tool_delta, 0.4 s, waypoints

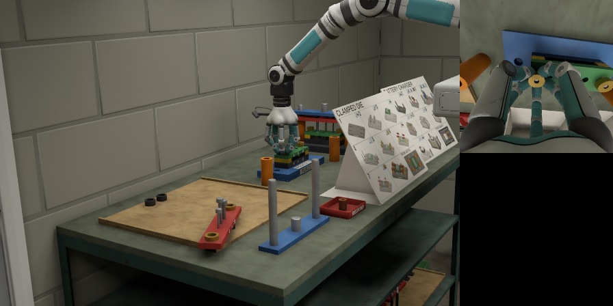R 161 455 1911, 0 100 0, 99 0 15, 20, tips 0 -19 145, 18 -6 145, 11 15 146, -9 14 145, -17 -6 145. Base. Camera 544, -1 23 97, 100 4 0

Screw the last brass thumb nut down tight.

R500499497500500574486t500520488i474509481m485474480r513477483l527509481 B500500500
